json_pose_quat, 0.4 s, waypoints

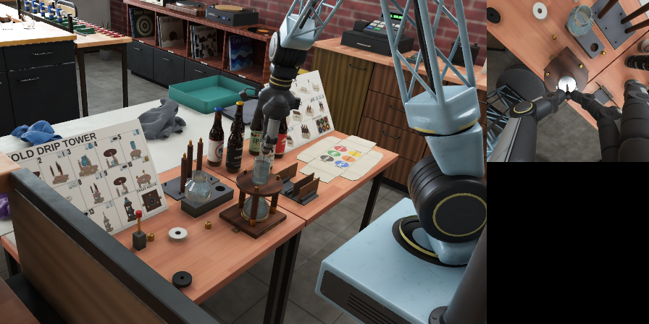R 577 -83 266, 8 3 -100, 72 -69 4, 7, tips 0 -16 175, 30 108 170, 0 14 178, -30 95 176. Base. Camera -95 791 772, 58 -67 -46, -72 -69 10
{"arm": {"position": [0.577, -0.083, 0.266], "rotation": [0.004, 0.918, 0.395, 0.042], "gripper": 0.007, "thumb": [0.000, -0.016, 0.175], "index": [0.030, 0.108, 0.170], "middle": [0.000, 0.014, 0.178], "ring": [-0.030, 0.095, 0.176]}, "base": [0.000, 0.000, 0.000]}

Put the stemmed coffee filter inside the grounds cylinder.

{"arm": {"position": [0.580, -0.078, 0.244], "rotation": [0.020, 0.918, 0.396, 0.008], "gripper": 0.000, "thumb": [0.000, -0.008, 0.172], "index": [0.030, 0.108, 0.171], "middle": [0.000, 0.000, 0.172]}}
